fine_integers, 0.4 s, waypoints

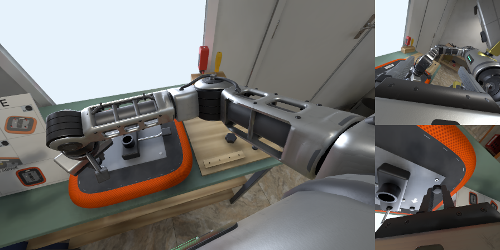R 397 157 112, 27 20 -94, -59 80 1, 21. L 277 279 416, 21 -98 -7, -96 -22 17, 110. Base. Head -21 50. Camera 112 -28 518, 60 -23 -77, -36 -93 0
39677,15723,11178,-8791,26725,1600,2128,27661,27932,41582,14834,-10003,11990,11000,0,0,0,-3705,8732

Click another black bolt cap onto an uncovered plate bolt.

39675,15770,10516,-9038,26558,1670,50,27667,27918,41587,14832,-9999,11989,11000,0,3,3,-3703,8732
